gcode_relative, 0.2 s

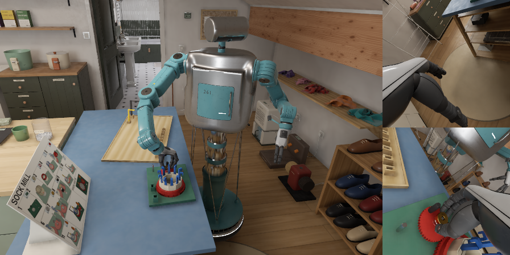R 457 -133 58, 0 1 -100, -83 55 1, 27, tips 14 24 125, 24 67 126, 6 65 125. L 192 365 90, -14 -3 -99, -99 -5 14, 96, tips 15 12 123, 21 -106 124, 4 -106 125. Base. Camera 1375 311 794, -84 -30 -45, -34 94 1

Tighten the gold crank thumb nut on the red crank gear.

T1 G91 G1 X0.0 Y0.0 Z0.0 A0.1 B0.1 C5.9 S23.4
T1 M100 (thumb) 0.4 3.9 -1.0
T1 M100 (middle) 0.0 1.2 0.1
